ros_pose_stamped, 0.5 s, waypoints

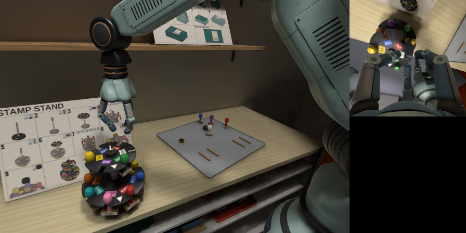R 478 264 244, 0 -1 -100, -45 -90 0, 35, tips 0 -25 147, 22 13 147, -22 13 147. Base. Camera 21 451 493, 69 -60 -41, -65 -76 3
pose: {position: {x: 0.4781, y: 0.2635, z: 0.2445}, orientation: {x: 0.973, y: -0.229, z: 0.003, w: 0.003}}
gripper: {position: 0.0351}
thumb: {thumb_x: 0.0000, thumb_y: -0.0255, thumb_z: 0.1468}
index: {index_x: 0.0219, index_y: 0.0128, index_z: 0.1467}
middle: {middle_x: -0.0225, middle_y: 0.0128, middle_z: 0.1467}
base: {forward: 0.0000, left: 0.0000, turn_left: 0.000}

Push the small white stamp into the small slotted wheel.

pose: {position: {x: 0.4939, y: 0.0750, z: 0.2304}, orientation: {x: 0.998, y: -0.067, z: 0.001, w: 0.004}}
gripper: {position: 0.0352}
index: {index_x: 0.0224, index_y: 0.0127, index_z: 0.1463}
middle: {middle_x: -0.0226, middle_y: 0.0125, middle_z: 0.1459}
